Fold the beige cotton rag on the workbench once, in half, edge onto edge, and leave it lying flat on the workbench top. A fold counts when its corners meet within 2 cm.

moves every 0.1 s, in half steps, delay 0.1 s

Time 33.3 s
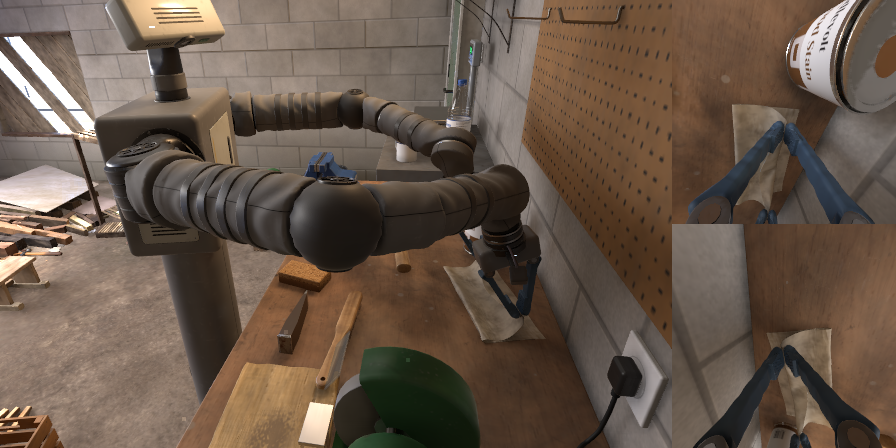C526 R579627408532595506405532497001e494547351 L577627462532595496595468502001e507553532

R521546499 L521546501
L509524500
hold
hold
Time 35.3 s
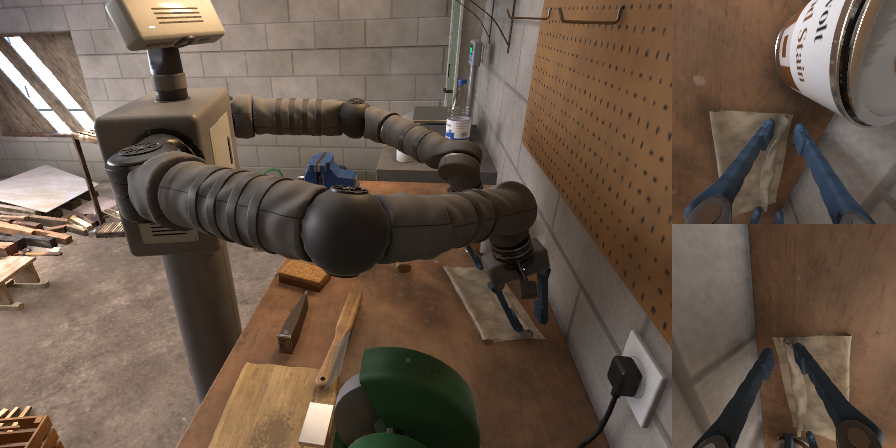C526 R583631408534594506406534497030e497551354 L582631462534594496594466502030e507559529

R469392499500500500540 L467392500500500500540
R446386499500500500540 L446384499500500500540
R428388499500500500540 L428386497500500500540
R412396498501500502537 L412396498500500500537
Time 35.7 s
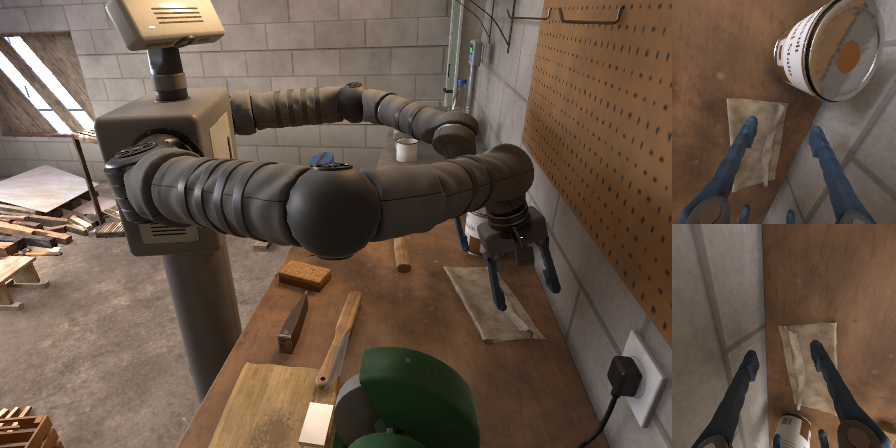C526 R578614408535594506406535497081e494543351 L577614462535594496594465502082e507549532

R405408497501500502540 L405408497501500502540
R412426498499500503540 L411426499501500502540
R426444498499500503532 L427444500501498502540
R451466499 L451468499501500502537
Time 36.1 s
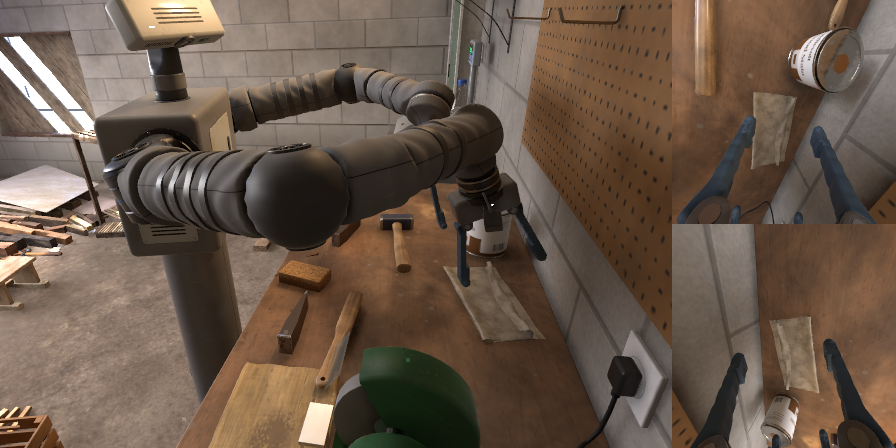C526 R565600408535594506406535497121e486536344 L563599461535594496594465502097e505538539

hold
hold
hold
hold
